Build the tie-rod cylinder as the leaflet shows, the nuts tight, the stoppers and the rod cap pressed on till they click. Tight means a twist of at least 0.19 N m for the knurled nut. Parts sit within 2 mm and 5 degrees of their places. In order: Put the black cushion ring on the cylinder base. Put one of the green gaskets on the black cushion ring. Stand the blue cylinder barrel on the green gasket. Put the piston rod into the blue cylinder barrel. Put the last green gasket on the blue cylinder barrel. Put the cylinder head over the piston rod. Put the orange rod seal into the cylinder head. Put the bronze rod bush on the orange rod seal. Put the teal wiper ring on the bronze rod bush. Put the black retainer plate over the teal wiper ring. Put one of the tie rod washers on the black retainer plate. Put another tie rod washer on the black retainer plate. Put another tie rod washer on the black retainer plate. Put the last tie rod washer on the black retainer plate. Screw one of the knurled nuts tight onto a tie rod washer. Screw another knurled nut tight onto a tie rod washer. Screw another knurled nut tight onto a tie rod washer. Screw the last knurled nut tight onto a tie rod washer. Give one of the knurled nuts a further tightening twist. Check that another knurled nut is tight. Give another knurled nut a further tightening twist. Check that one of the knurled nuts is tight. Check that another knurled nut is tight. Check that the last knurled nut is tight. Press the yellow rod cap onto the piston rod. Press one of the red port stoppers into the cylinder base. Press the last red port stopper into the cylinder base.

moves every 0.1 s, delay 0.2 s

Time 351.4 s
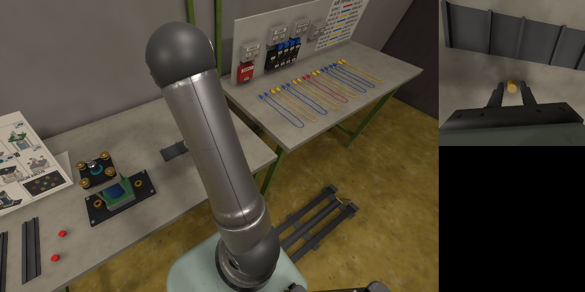C551 R482664372500600500568500573035e488531320

hold
hold
R500496500
R500491500
R500483500
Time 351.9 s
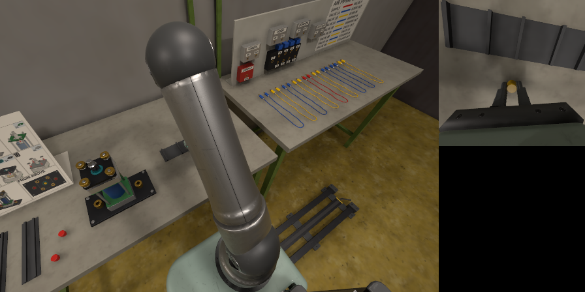C551 R482664372500600500568501573020e488531320

R500478500
R500480500
R500486500
R500493500
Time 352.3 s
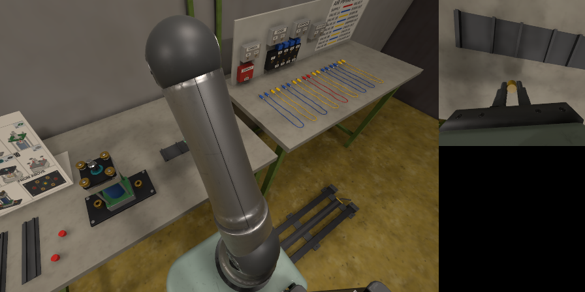C551 R483656372500600500568500573020e490528316

R500498500
hold
hold
R499494499
R497487498
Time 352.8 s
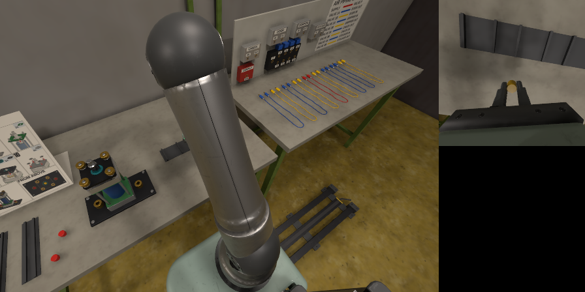C551 R482653372500600500568500573020e492526313

R491477494500499500500
R483469490500498500500
R476465484500497500500
R471466481500496500500
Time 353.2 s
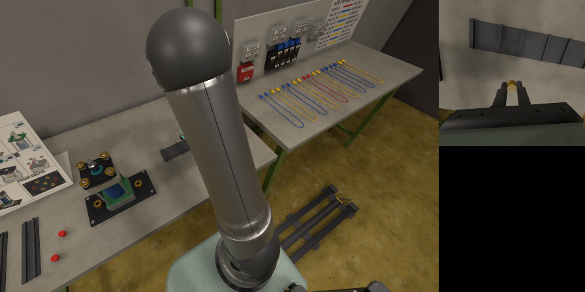C551 R480646370500600500567500574020e493524309

R467467480500496500500
R465469479500496500500
R465471478499496500500
R464472477499496500500
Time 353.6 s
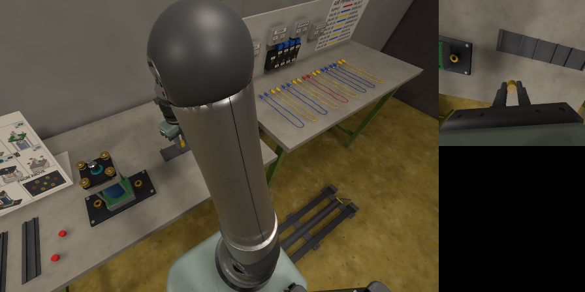C551 R466631362500600501563500578020e498519297

R463473477500495500500
R463474476500495500500
R463476476499496500500
R462477476499496500500
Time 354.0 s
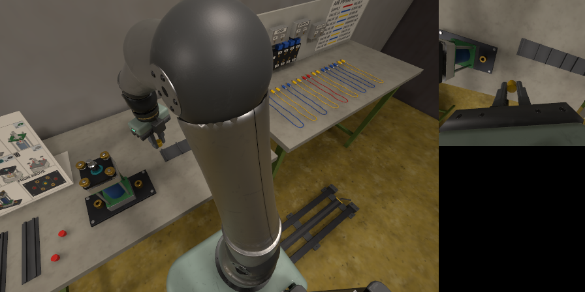C551 R450618352500600501557499582020e500517290

R461478476500496500500
R460479475500496500500
R460481475500496500500
R460484475500496501500e483504495
